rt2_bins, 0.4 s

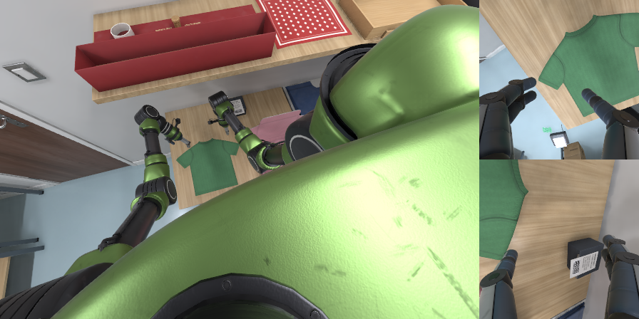R 565 -243 946, 40 -15 -90, 88 -20 43, 126, tips 0 -75 146, 12 74 147, -12 74 147. L 556 35 993, 0 0 -100, -80 -60 0, 70, tips 0 44 146, 12 -43 146, -12 -43 146. Base. Camera 78 -30 1801, 26 -18 -95, -56 -83 0

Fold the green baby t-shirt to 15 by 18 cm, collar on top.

0 101 169 131 132 125 117 0 128 128 128 128 128 128 128 128 128 126 142 129 128 128 156 113 128 128 128 128 128 128 128 128 128 128 128 128
